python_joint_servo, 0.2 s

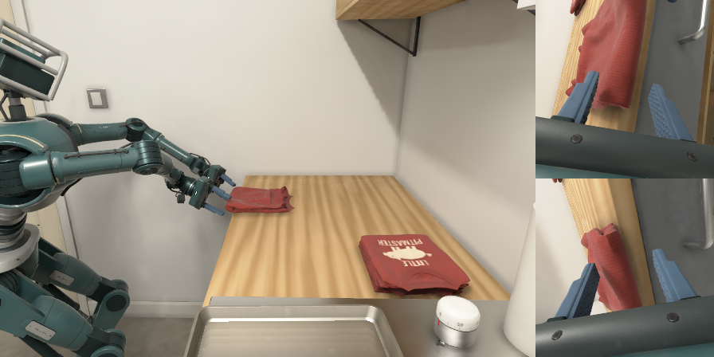R joints 91 -7 -124 70 -136 93 31, 602 -42 846, 74 -54 -41, -38 17 -91, 60. L joints 89 28 -126 62 33 33 -14, 654 77 850, 42 -84 -33, -38 17 -91, 56. Torso joints 314. Base. Camera 342 -1176 1329, 34 89 -32, 93 -36 -1
right.servo_j([1.583, -0.129, -2.157, 1.218, -2.371, 1.620, 0.545])
right.gripper.move(0.060)
left.servo_j([1.558, 0.486, -2.206, 1.081, 0.569, 0.581, -0.252])
left.gripper.move(0.056)
torso.move(0.314)
base.move(0.000, 0.000, 0.000)

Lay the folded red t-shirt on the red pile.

right.servo_j([1.575, -0.134, -2.161, 1.200, -2.374, 1.609, 0.540])
right.gripper.move(0.052)
left.servo_j([1.534, 0.475, -2.194, 1.052, 0.568, 0.594, -0.266])
left.gripper.move(0.052)
